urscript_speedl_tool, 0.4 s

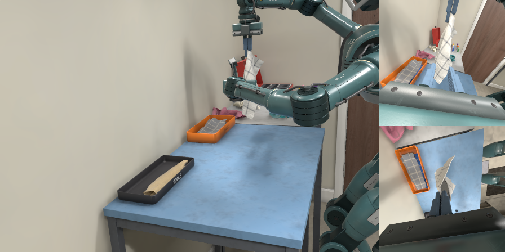R 227 143 1486, 0 100 1, 93 0 -36, 2. L 184 245 1331, 27 16 95, 96 2 -27, 30. Base. Camera 499, -2 28 96, 100 7 0

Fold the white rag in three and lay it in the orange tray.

speedl(in_tool([0.001, 0.000, -0.003, -0.01, 0.00, 0.04]), a=5) # right
rq_move(254) # right
speedl(in_tool([0.000, 0.001, 0.003, 0.02, 0.02, 0.01]), a=5) # left
rq_move(185) # left
set_base([0.000, 0.000, 0.000])
